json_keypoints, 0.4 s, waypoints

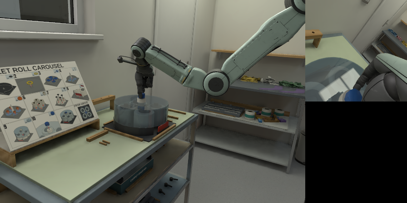R 702 72 1057, 1 0 -100, 39 -92 0, 15, tips 19 32 148, 20 79 150, 9 54 76, -13 52 68. Base. Camera 22 988 1342, 53 -80 -27, -82 -56 5
{"arm": {"points": [700.8, 71.7, 1177.4, 694.8, 88.5, 1057.4, 708.8, 56.0, 1057.4], "thumb": [19.2, 31.9, 148.2], "index": [20.3, 79.3, 149.7], "middle": [8.5, 53.6, 75.9], "ring": [-13.3, 51.9, 67.8]}, "base": [0.0, 0.0, 0.000]}

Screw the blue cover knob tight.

{"arm": {"points": [701.0, 72.3, 1179.1, 698.2, 81.9, 1059.1, 703.5, 62.4, 1059.2], "thumb": [20.8, 48.1, 144.1], "index": [22.5, 63.2, 144.6], "middle": [8.5, 53.5, 76.1], "ring": [-13.3, 51.3, 68.1]}, "base": [-0.1, 0.0, 0.000]}
